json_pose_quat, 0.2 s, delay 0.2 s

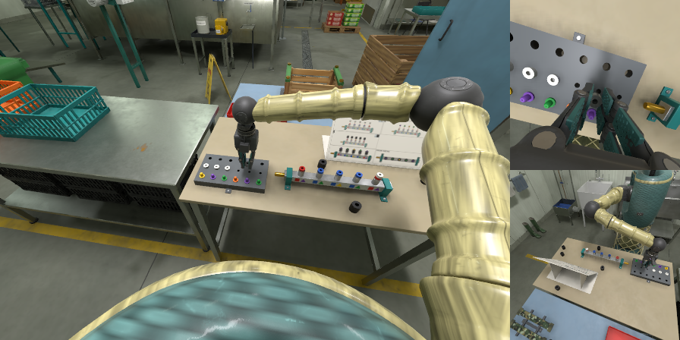R 666 125 62, 1 1 -100, -1 -100 -1, 17. Base. Camera 128 12 618, 66 10 -74, 15 -99 0
{"arm": {"position": [0.666, 0.125, 0.062], "rotation": [0.005, -1.000, 0.003, -0.004], "gripper": 0.017}, "base": [0.000, 0.000, 0.000]}

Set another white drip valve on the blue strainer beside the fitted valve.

{"arm": {"position": [0.665, 0.025, 0.087], "rotation": [0.003, -1.000, 0.004, -0.001], "gripper": 0.009}}
